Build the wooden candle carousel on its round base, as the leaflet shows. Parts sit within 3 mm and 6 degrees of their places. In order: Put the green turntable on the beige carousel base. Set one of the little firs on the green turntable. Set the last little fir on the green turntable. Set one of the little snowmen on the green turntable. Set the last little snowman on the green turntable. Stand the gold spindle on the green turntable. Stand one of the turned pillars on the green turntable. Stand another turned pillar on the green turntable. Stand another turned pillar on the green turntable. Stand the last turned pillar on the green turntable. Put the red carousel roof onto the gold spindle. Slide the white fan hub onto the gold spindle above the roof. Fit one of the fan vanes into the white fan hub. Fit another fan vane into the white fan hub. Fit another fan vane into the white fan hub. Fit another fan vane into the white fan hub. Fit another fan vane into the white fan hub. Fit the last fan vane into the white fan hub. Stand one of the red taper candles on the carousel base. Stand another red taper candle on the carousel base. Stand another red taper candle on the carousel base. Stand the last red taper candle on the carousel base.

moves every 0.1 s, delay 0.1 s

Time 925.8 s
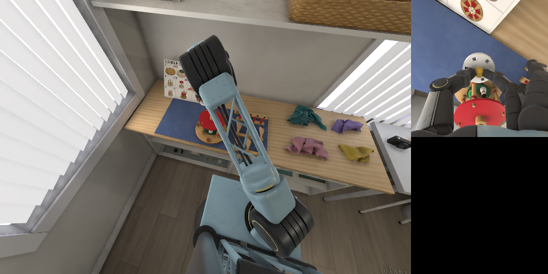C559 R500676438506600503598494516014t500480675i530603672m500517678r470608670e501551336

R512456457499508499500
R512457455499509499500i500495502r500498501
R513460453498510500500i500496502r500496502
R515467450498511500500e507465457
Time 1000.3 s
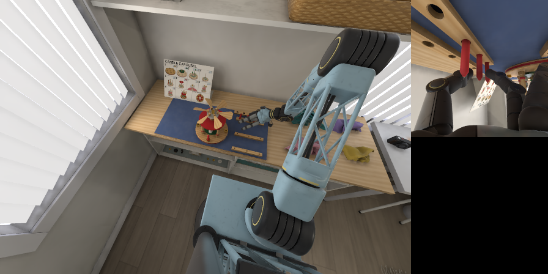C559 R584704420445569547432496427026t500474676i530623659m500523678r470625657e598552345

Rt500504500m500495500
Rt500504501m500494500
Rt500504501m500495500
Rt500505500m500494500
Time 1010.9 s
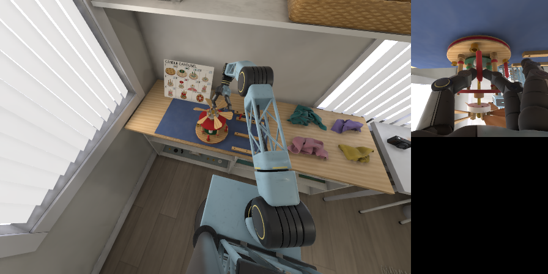C559 R521694426472569434590496457008t500483675i530597676m500515677r470595676e550590371

R497503499
R500503500501501500500
hold
hold
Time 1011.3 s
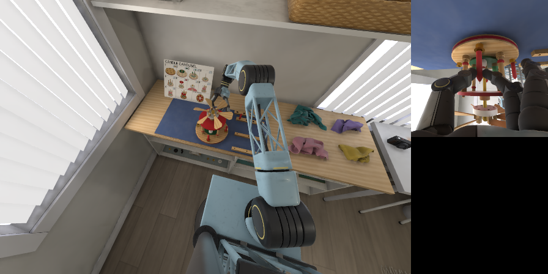C559 R520696426469570435589496454008t500483675i530597676m500515677r470595676e550589371

hold
hold
R500500499
R500501499499500499500
R500503499
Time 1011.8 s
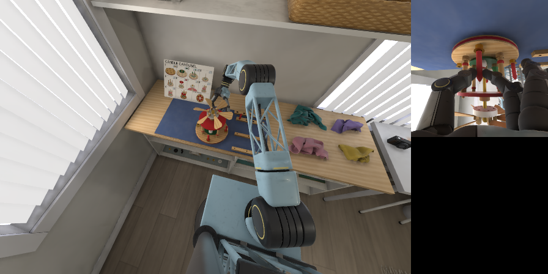C559 R520696426469570435589496454008t500483675i530597676m500515677r470595676e550589371

R500505500
R500505500
R500504500
R500504500
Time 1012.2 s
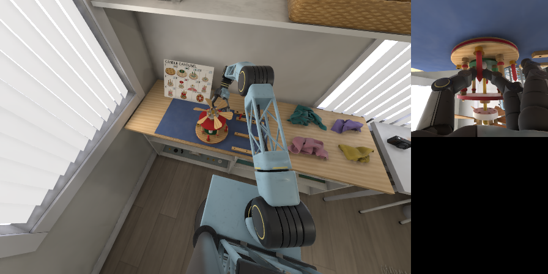C559 R519698426470570435589495454008t500483675i530597676m500515677r470595676e550591372

R501504500
R501505500
R500504500
R500503499
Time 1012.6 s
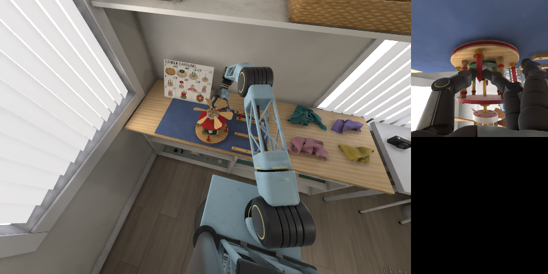C559 R520700426470570435589495454008t500483675i530597676m500515677r470595676e550592372

hold
R500500500
hold
hold
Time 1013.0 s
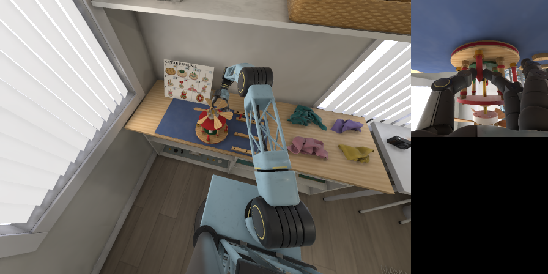C559 R519700426470570435589495454008t500483675i530597676m500515677r470595676e549592372

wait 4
R500499500t500505498m500492497
Rt500499500m500499500
Rm500501500
hold
Rt500499500m500501500
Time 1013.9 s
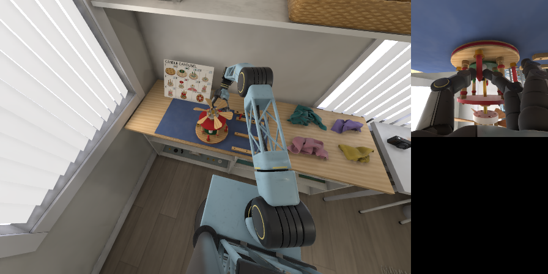C559 R519700426470570435589495454012t500482675i530597676m500517678r470595676e549592372

R501499500t500498500m500501500
R502497502t500494500i500503498m500505500r500504498
R503494504t500494500i500515491m500506500r500516492
R505490509i500520487r500517491
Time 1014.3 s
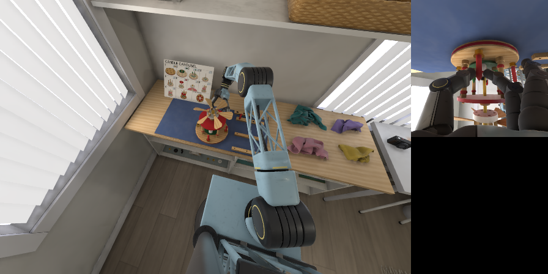C559 R520698426470570435589495454020t500477676i530602673m500521678r470601674e550592372

R508486513500498500500t500497500r500516490
R514488512500492500500i500513490r500513490
R521493509500485500500i500509493r500512490
R530497506500475500500i500507495
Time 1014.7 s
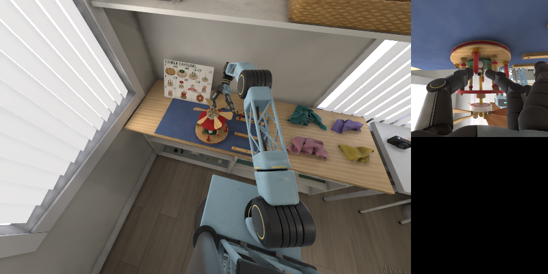C559 R526693431477570432593495464025t500475676i530621660m500523678r470619661e550598373

R538499503500467500500r500505496
R542500499500463500500i500501499
R543501495500462500500
R543501492500461499500
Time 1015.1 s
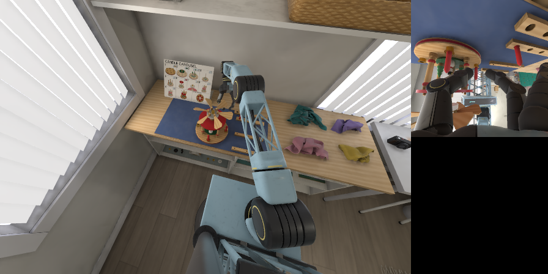C559 R544694431513570430599496514025t500474676i530624658m500523678r470625657e545601373

R543502489500461499500i500501499
R540503488500463499500
R536504488500467499500
R526506490500475499500
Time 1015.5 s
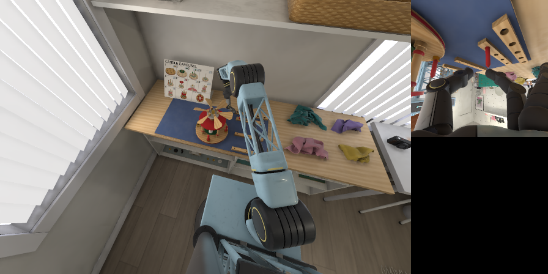C559 R562695427547570445578496562026t500474676i530624657m500523678r470624657e539584368

R517509493500483499500
R509516497500491500500
R503521499e501509503
R500519500e502510503
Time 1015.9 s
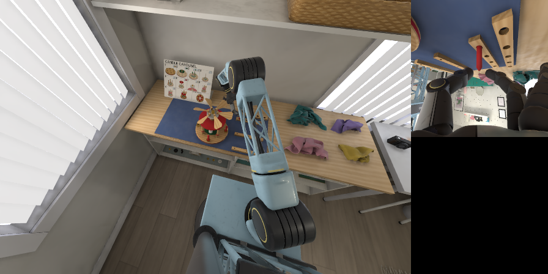C559 R567701426555569453568496574026t500474676i530624657m500523678r470624657e537582368

R500512499e501507502
R500505499
hold
hold
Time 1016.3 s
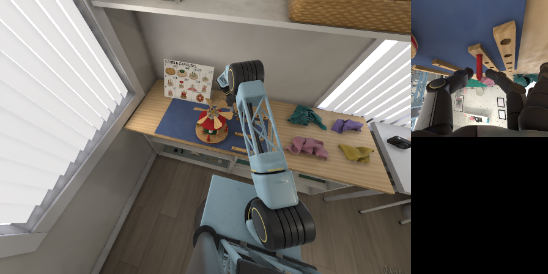C559 R567705426555569453568496574026t500474676i530624657m500523678r470624657e538584368

hold
R500500500t500503500m500496500
R500501500501500500500t500504500m500495500
Rt500504500m500495500
Rt500504500m500495500
Rt500504500m500495500
